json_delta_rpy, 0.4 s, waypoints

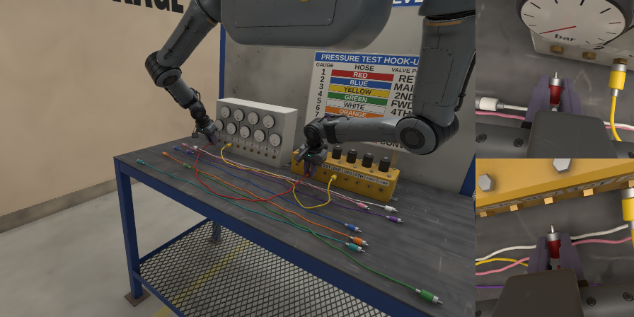R 373 95 57, 33 15 -93, 7 -99 -14, 16. L 344 625 59, 53 4 -84, 7 -100 0, 16. Base. Camera -564 -329 492, 70 61 -37, 67 -74 5

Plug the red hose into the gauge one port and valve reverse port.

{"right": {"position": {"x": 4.6, "y": -1.3, "z": 0.5}, "rotation": {"roll": 0.0, "pitch": 0.0, "yaw": -0.1}, "grip": 0.00}, "left": {"position": {"x": 3.7, "y": 1.7, "z": 0.2}, "rotation": {"roll": 0.0, "pitch": 0.2, "yaw": 0.4}, "grip": 0.00}}
